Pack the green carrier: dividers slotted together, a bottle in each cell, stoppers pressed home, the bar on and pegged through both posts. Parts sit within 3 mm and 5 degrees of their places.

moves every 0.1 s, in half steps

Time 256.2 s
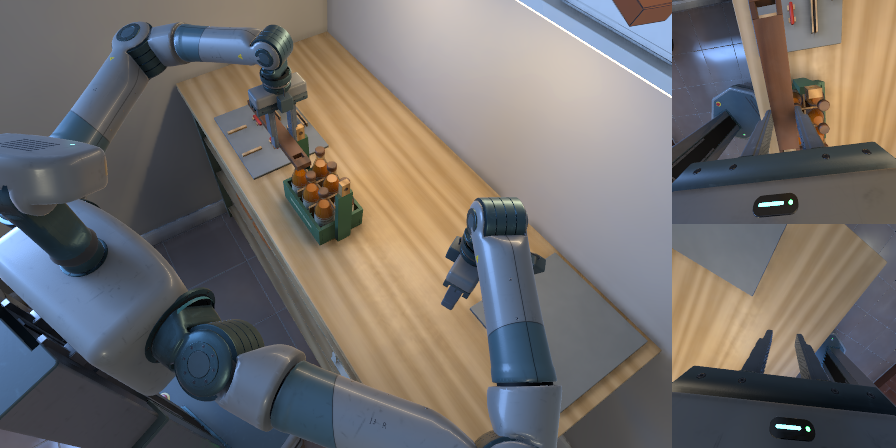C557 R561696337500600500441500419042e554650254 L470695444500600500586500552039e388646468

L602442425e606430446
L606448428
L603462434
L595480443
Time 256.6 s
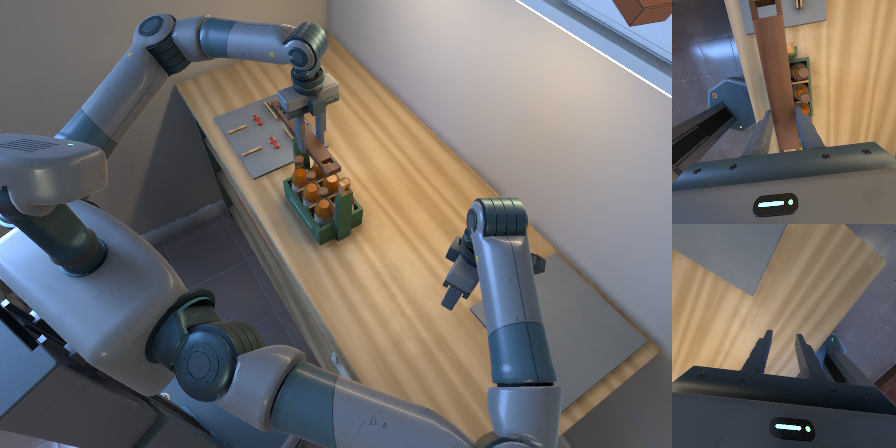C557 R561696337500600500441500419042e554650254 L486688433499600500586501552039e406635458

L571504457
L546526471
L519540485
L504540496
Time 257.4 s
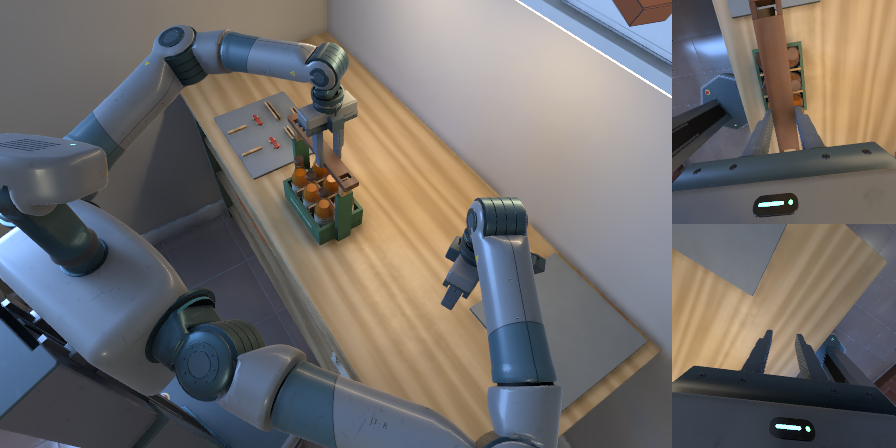C557 R561696337500600500441500419042e554649255 L497695427500600500586500552039e416639453

hold
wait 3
L494496502
hold
hold
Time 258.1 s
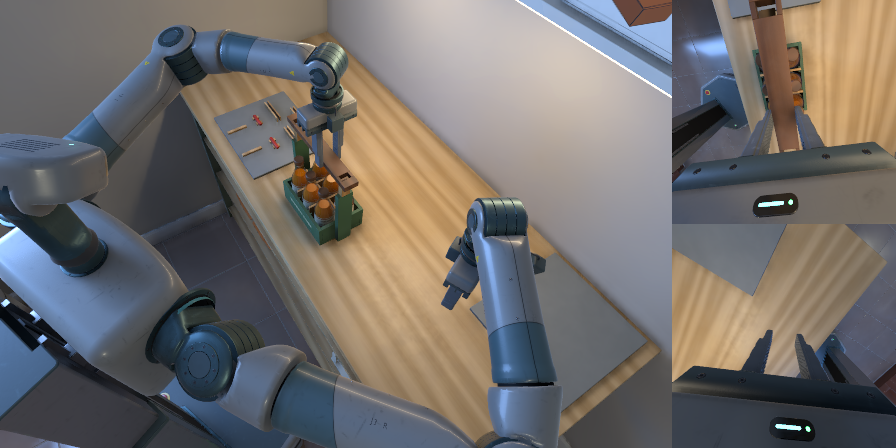C557 R561696337499600500441500419042e554650255 L497695428500600500586500552039e416639454

hold
hold
L496504500498500504500
L496512500498500506500
L496512500498500506500
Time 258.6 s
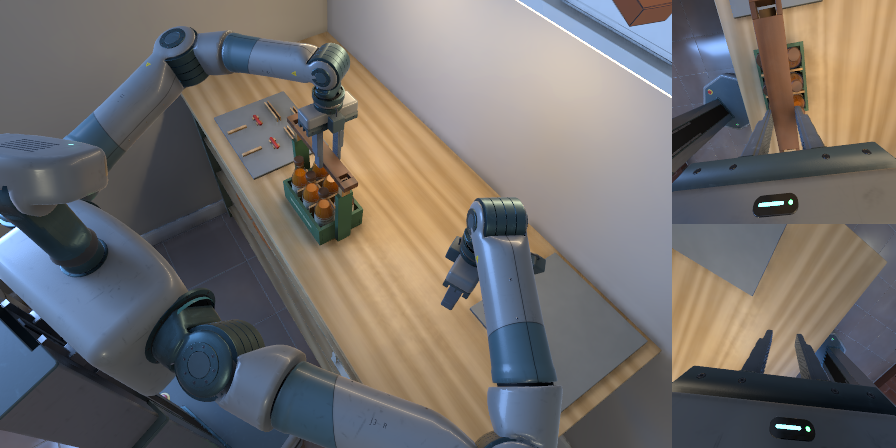C557 R561696337500600500441500419042e554649255 L496696428498600499586503552039e417640453

hold
L494498500
L492498497
L490496497
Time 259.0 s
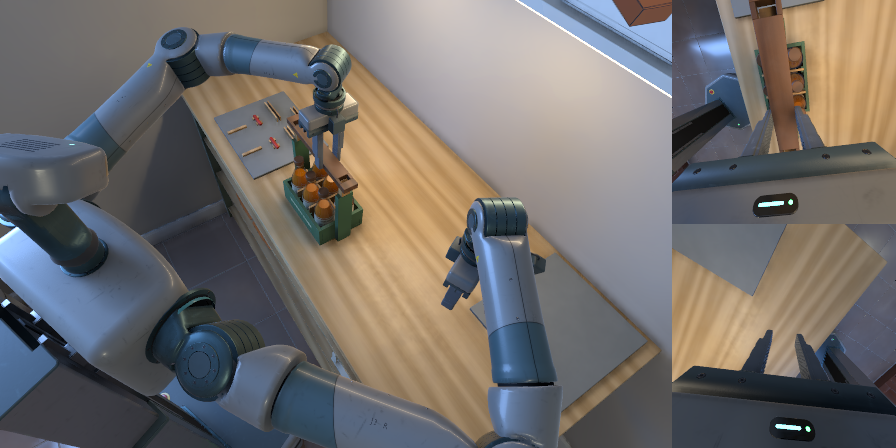C557 R561696337499600500441500419042e554650255 L496696428497600498585503552039e417640453

L490498497
L492500497500500498500
L492502497502500494500
L494502498
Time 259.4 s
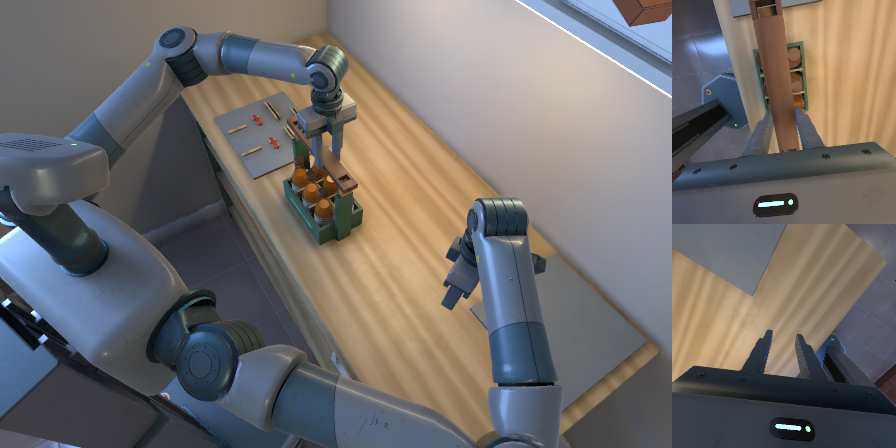C557 R561696337499600500441500419042e554649254 L496697428500600500585500552039e416640454

hold
hold
hold
L494514498
L494528498
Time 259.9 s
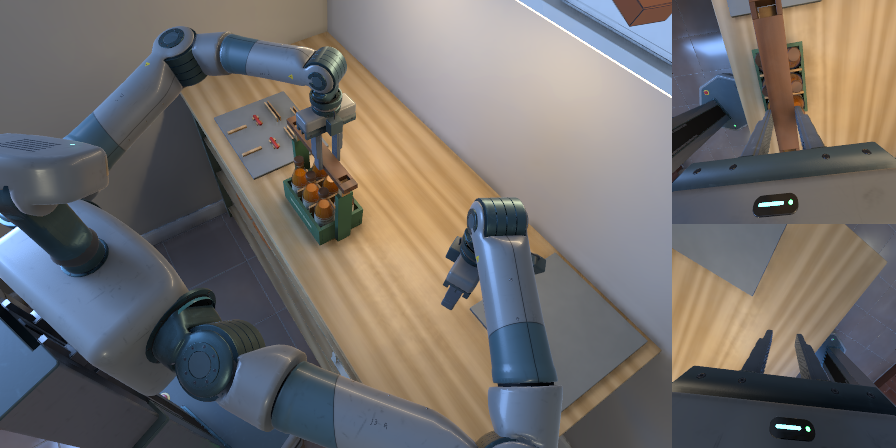C557 R561696337499600500441500419042e554650254 L496697428501600500585500552039e415640455

L496538500
L496540500
L496536500
L496530500
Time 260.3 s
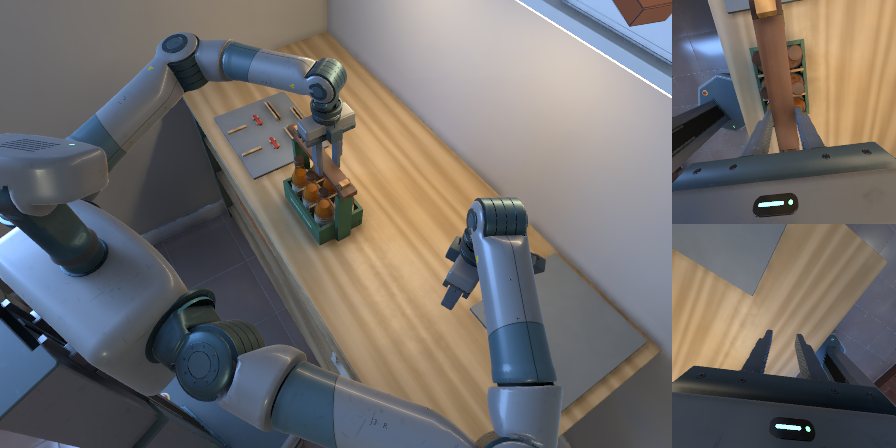C557 R561696337500600500441500419042e554650255 L496704428500600500585500552039e415644455

L496520500
hold
L496500500
hold
hold
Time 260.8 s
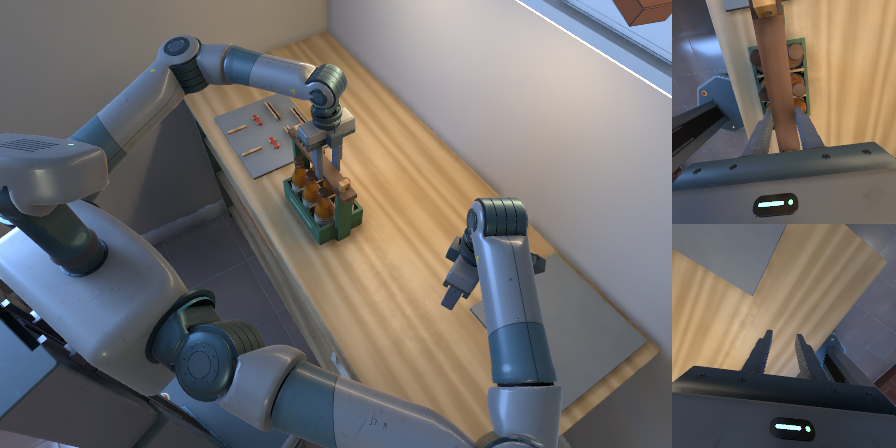C557 R561696337500600500441500419042e554649255 L496707428500600500585500552039e415646456

L496498500500500500515
hold
hold
hold
L498486498
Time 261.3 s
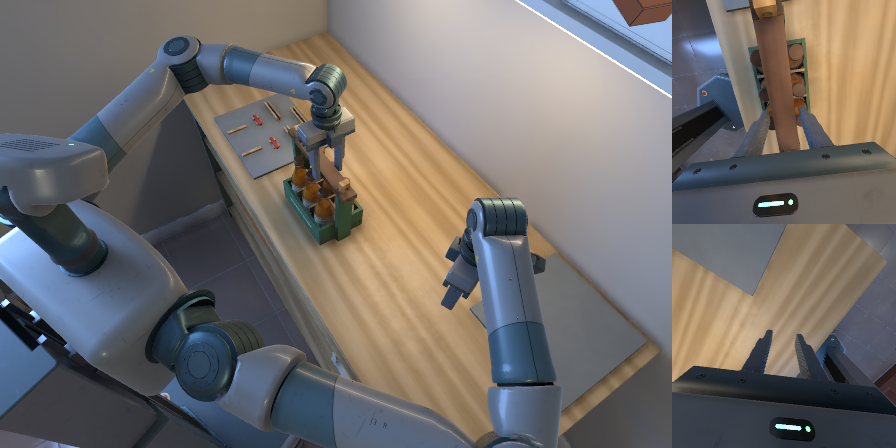C557 R561696337500600500441500419042e554649255 L496707428500600500585500552054e415646456

L498464498
L494444502
L486436505
L467444518
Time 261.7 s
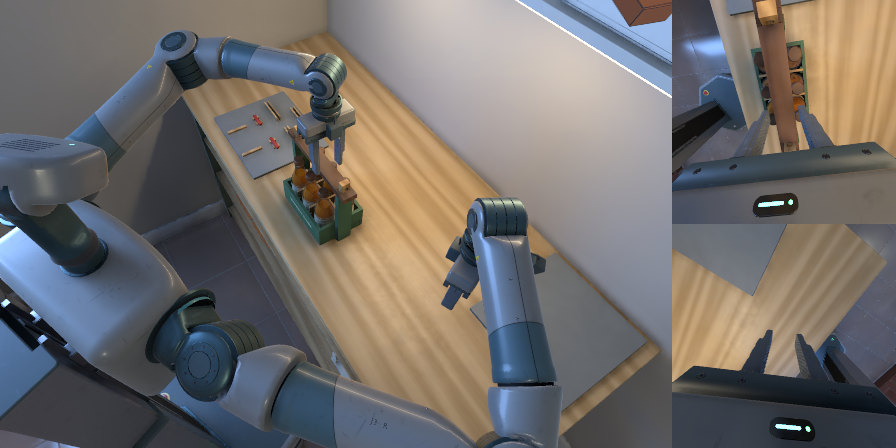C557 R561696337499600500441500419042e554649255 L496701428500600500585500552054e415642455

L441456534
L418476550500500500464
L399492563e404498547
L390508572
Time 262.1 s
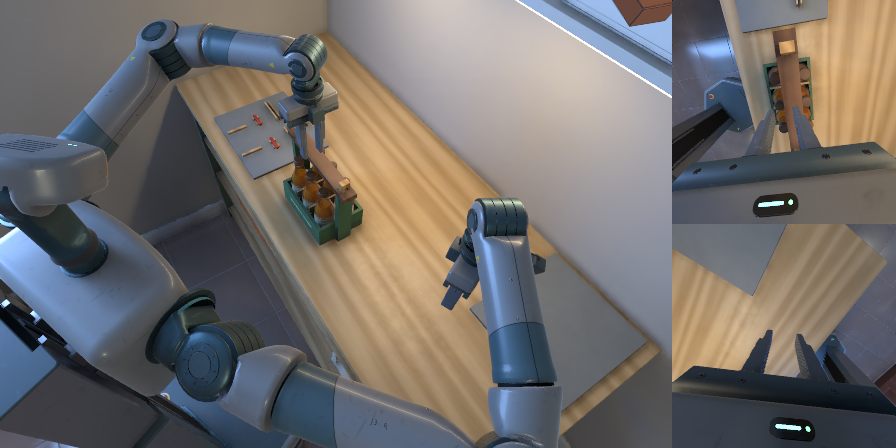C557 R561696337499600500441500419042e554650255 L484694435500600500585500552019e403639461

L388518578
L394528582
L403538587
L415546594
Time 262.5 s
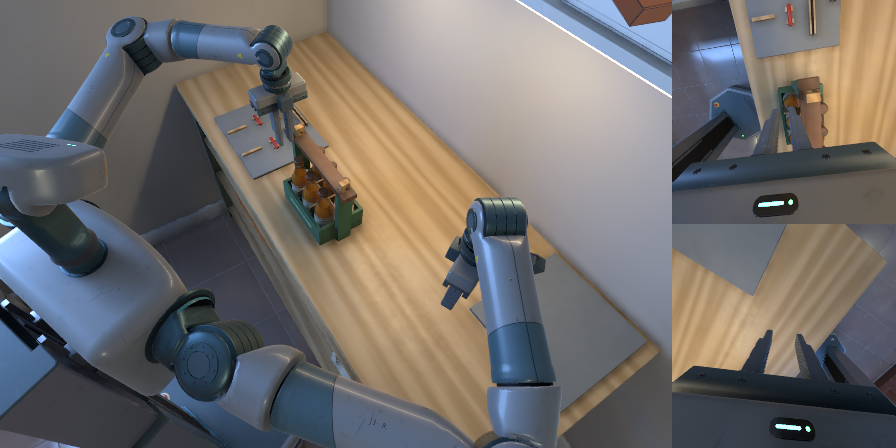C557 R561696337499600500441500419042e554650254 L466699449501600500585499552018e384643469

L428554599
L440558606
L450562609
L457564613
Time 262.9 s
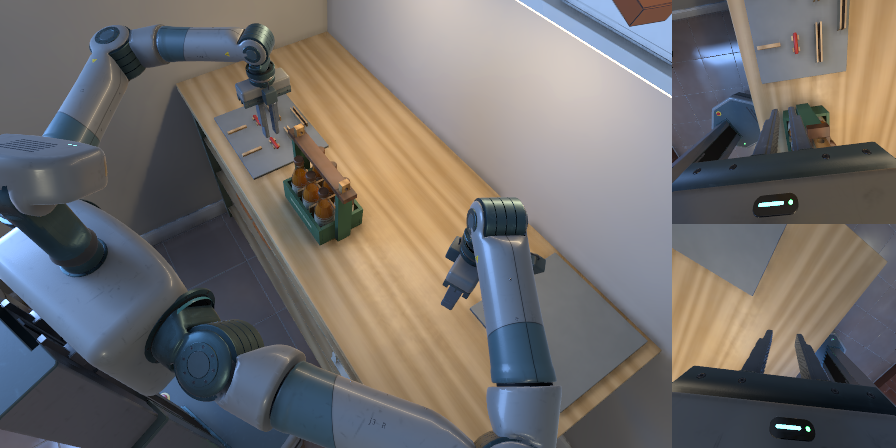C557 R561696337500600500441500419042e554650254 L456708467500600499585500552018e371651472

L463566614e469532506
L467568614e482534505
L471570612e490536503
L474574610
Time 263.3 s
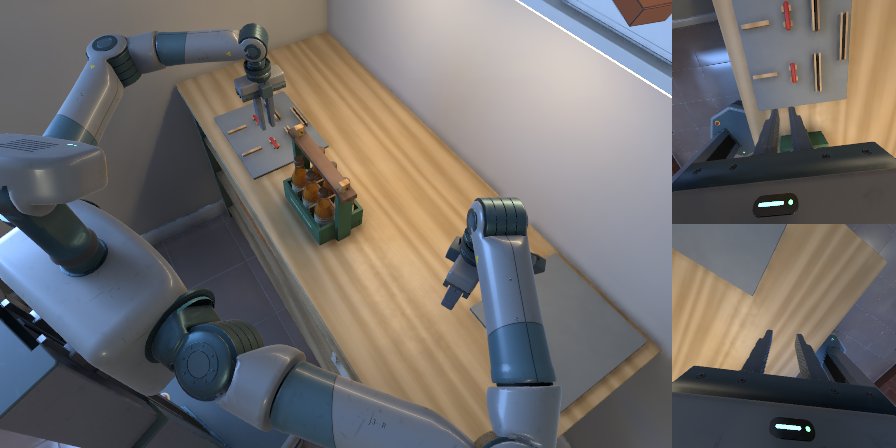C557 R561696337500600500441500419042e554650254 L450720486500600499585501552018e366657473

L476578608
L478582601
L481588589
L485586567
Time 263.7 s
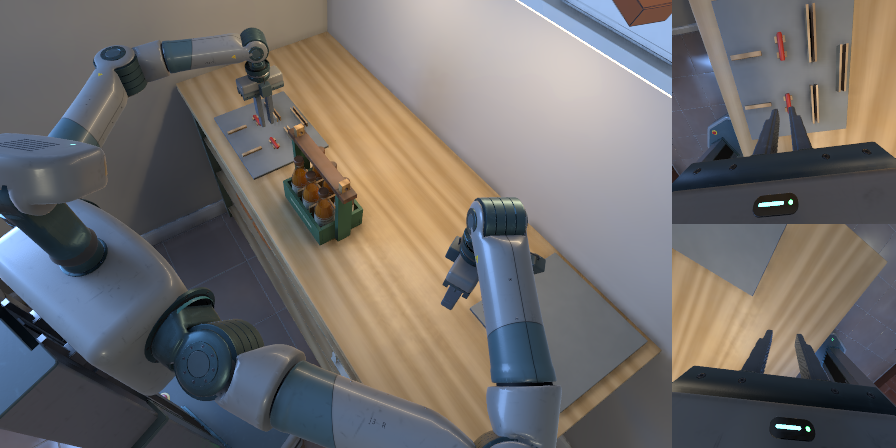C557 R561696337500600500441500419042e554650254 L447735504500600499585501552018e367664473

L491576539
L497554516
L498530504
hold
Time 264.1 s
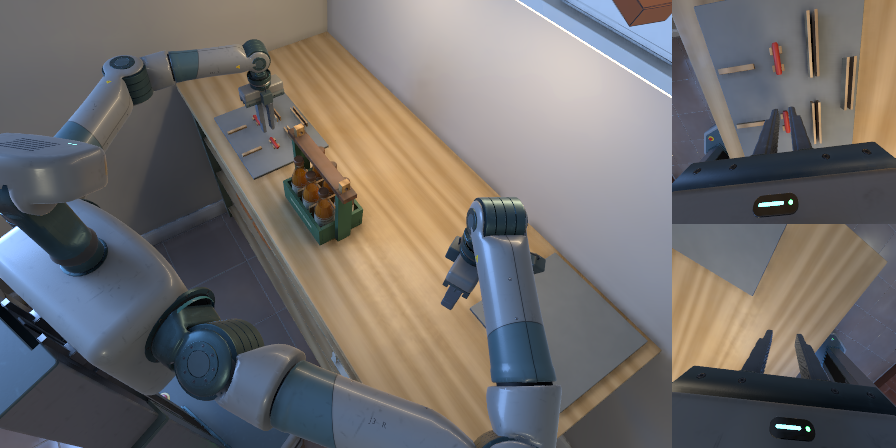C557 R561696337500600500441500419042e554650254 L446745509500600499585501552018e369670473

hold
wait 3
L500498498
hold
hold
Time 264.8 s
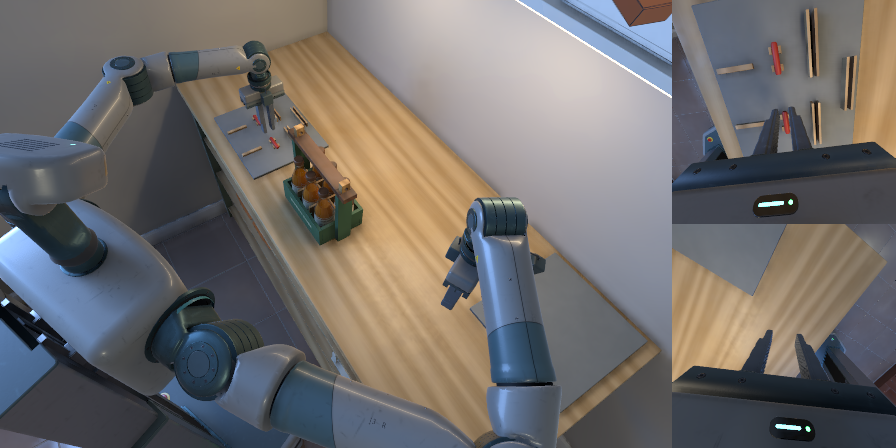C557 R561696337500600500441500419042e554650254 L446746509500600500585500552018e369670473

L498498498
hold
hold
L496516502
L494536502
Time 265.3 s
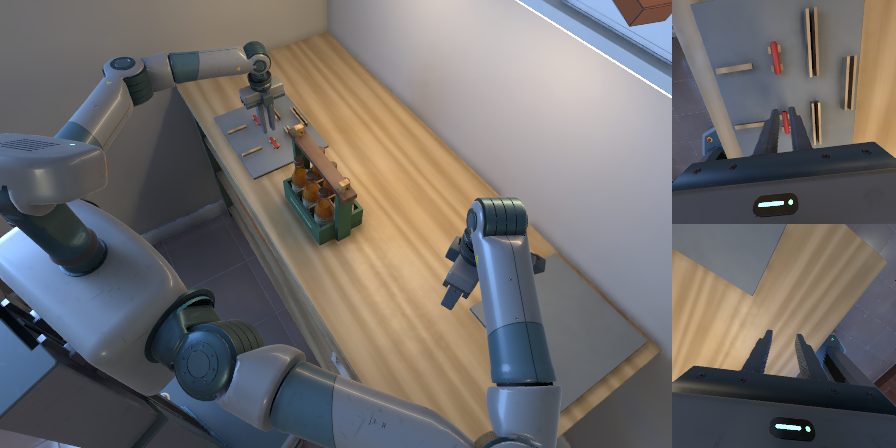C557 R561696337500600500441500419042e554650254 L446747509500600500585500552018e369670473

L494548502
L496548500
L500532498
L500516494
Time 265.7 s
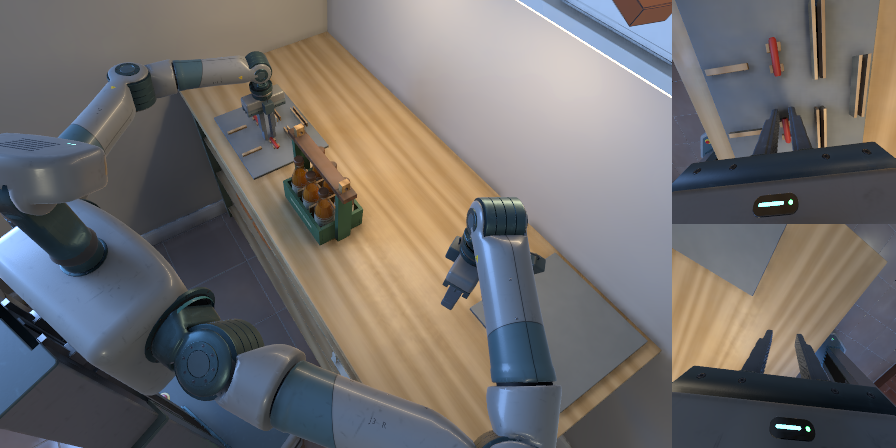C557 R561696337500600500441500419042e554650254 L446755509500600500585500552018e370674472

hold
hold
hold
L498498500500500500482
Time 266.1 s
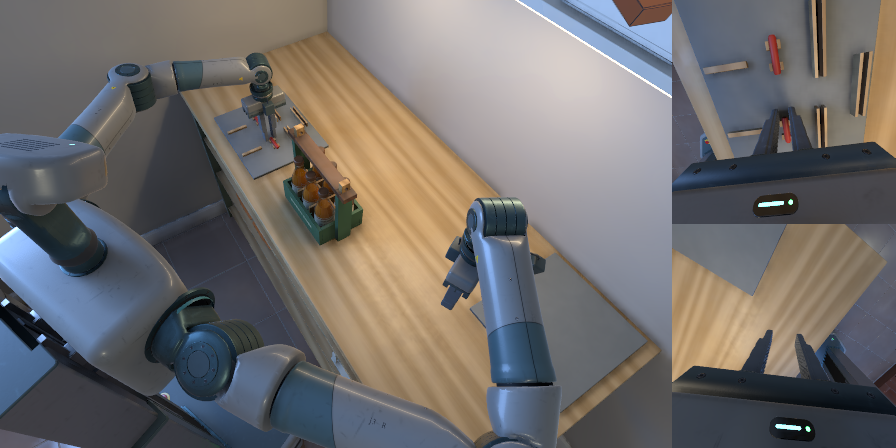C557 R561696337500600500441500419042e554650254 L446755509500600500585500552018e370675472

hold
L498498498
hold
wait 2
L498472498
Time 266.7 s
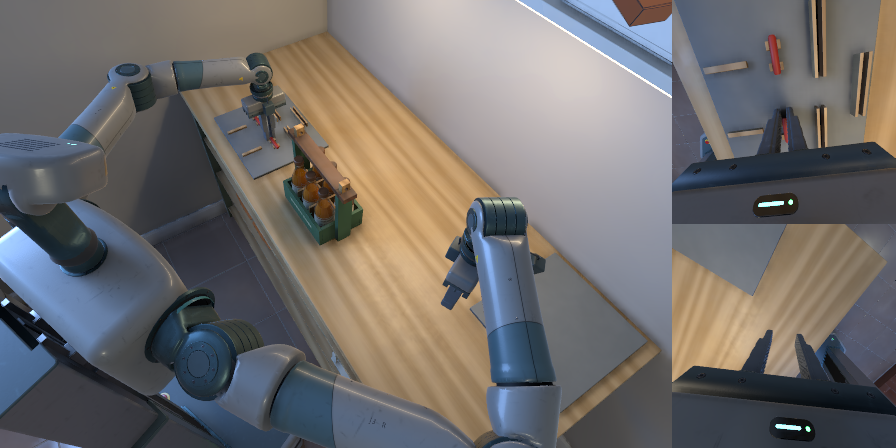C557 R561696337500600500441500419042e554650254 L446755509500600500585500552010e370675472

L498446496
L504414478
L507400454
L513394431
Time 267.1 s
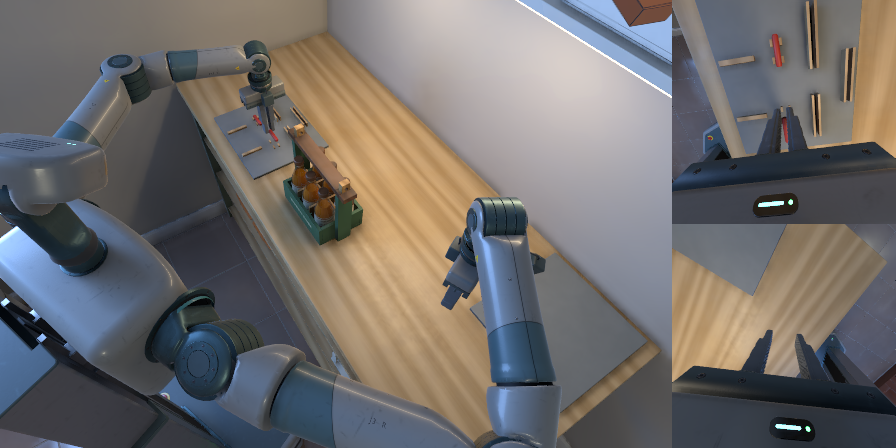C557 R561696337500600500441500419042e554650254 L447741504500600500585500552010e368669473

L515398413500500500500
L517402401e498446500
L520406395
L522410391
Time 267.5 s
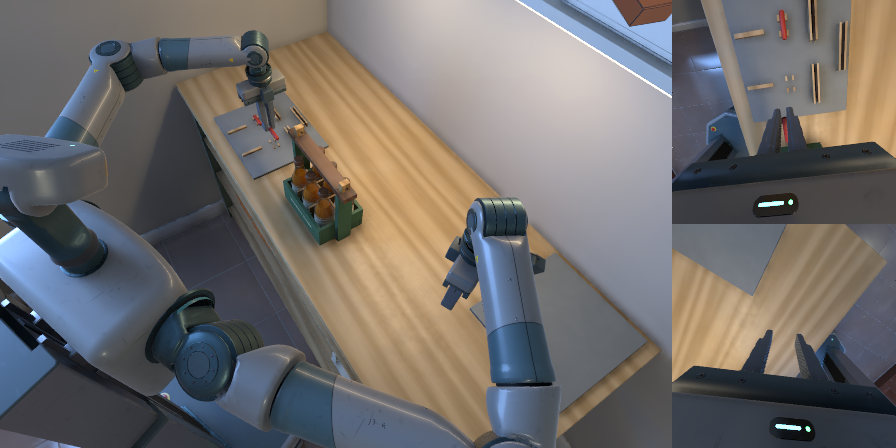C557 R561696337499600500441500419042e554650254 L451724488500600501585499552010e366660473

L524412390
L527416388
L530418388
L537422386
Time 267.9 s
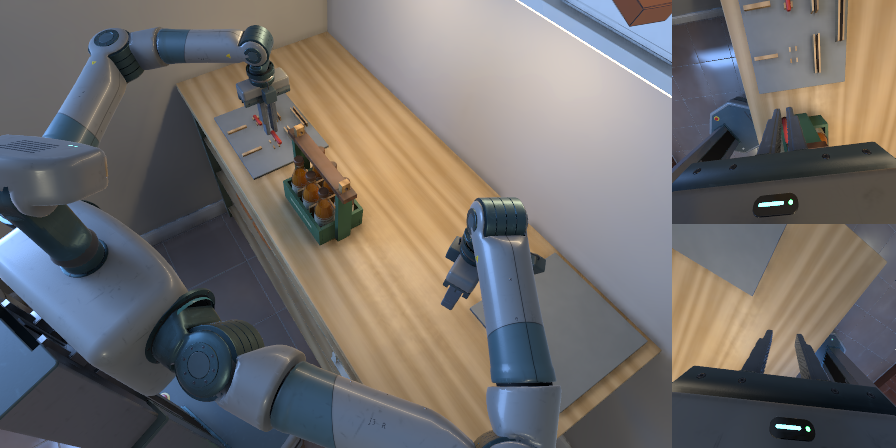C557 R561696337499600500441500419042e554650254 L455712472500600501585499552010e370652472

L545426387
L558434392
L574442397
L588458402
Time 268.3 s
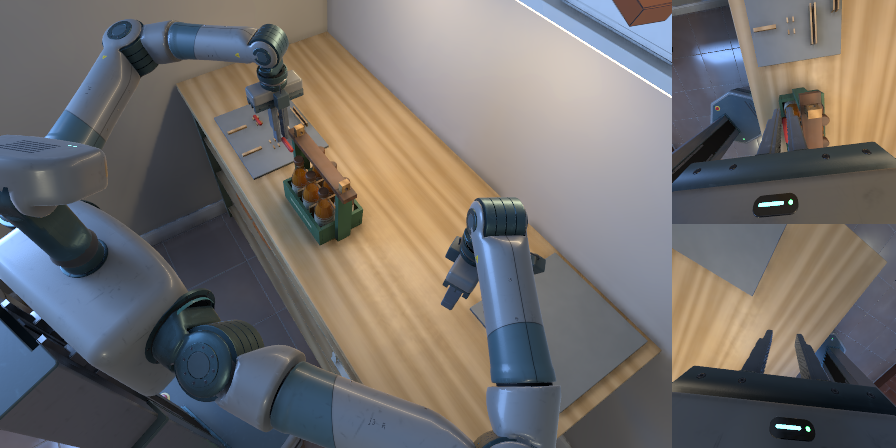C557 R561696337500600500441500419042e554650255 L467699451500600500585500552010e382645469

L597466407
L603472409e616474453
L603474413e614474446
L596480419
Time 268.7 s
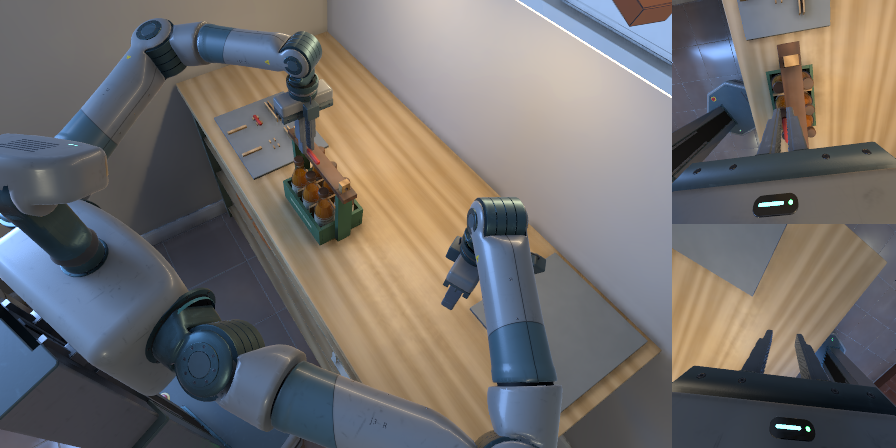C557 R561696337500600500441500419042e554650255 L483695438499600500585501552010e402640461

L588490428
L566510447
L543528467
L517540483
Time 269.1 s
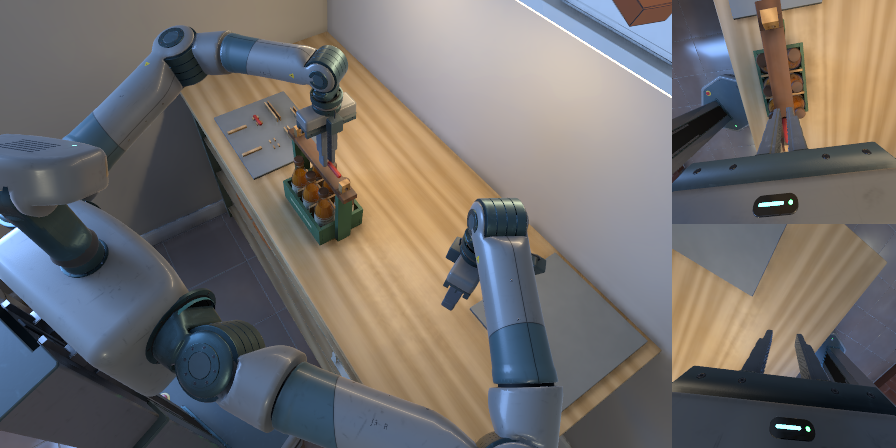C557 R561697337500600500441500419042e554649255 L496696428499600500585500552010e416639454

L502540494
L498528498
L496514500
hold
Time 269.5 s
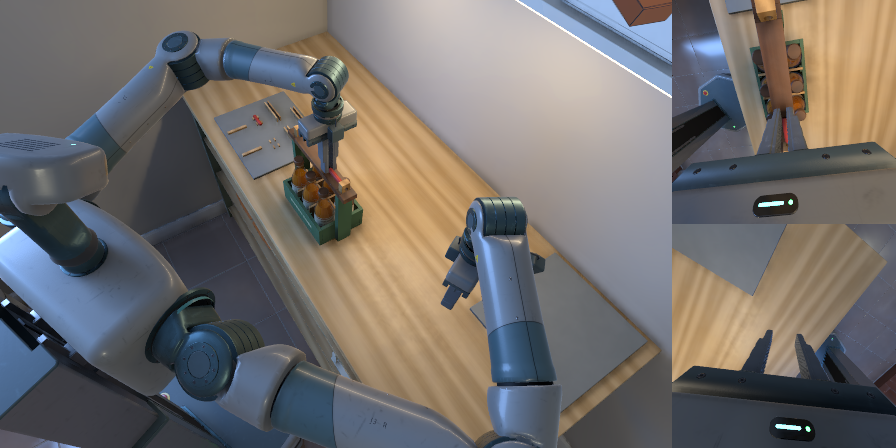C557 R561696337500600500441500419042e554649255 L497702427500600500585500552010e416643454

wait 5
L496498500
hold
hold
L498498496
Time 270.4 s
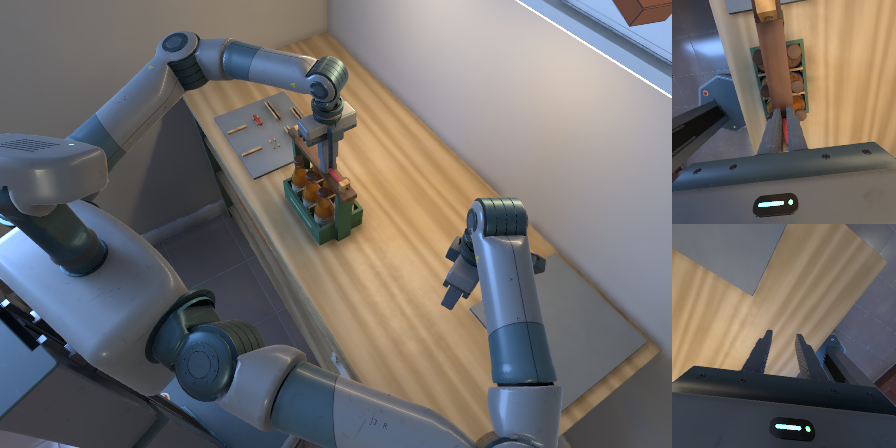C557 R561696337500600500441500419042e554649255 L497702427500600500585500552010e416643454

L503498492
L505498488
L507498486
hold
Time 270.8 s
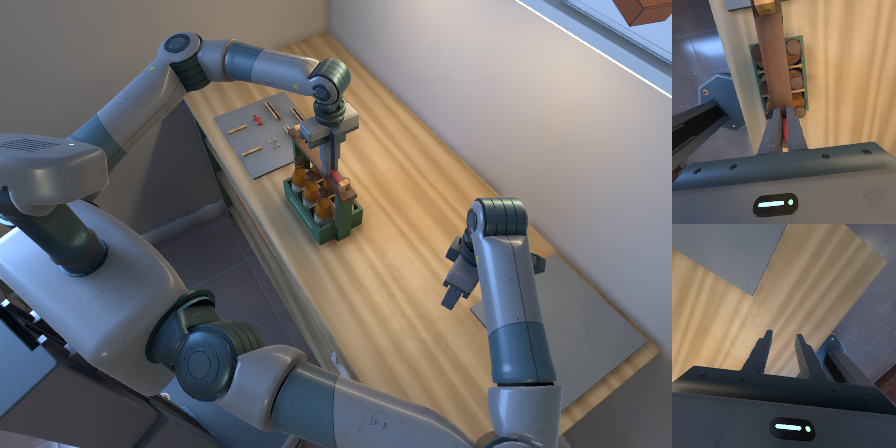C557 R561696337500600500441500419042e554649255 L498702425500600500585500552010e418643453

L500498494
hold
hold
L503498490
L507498481
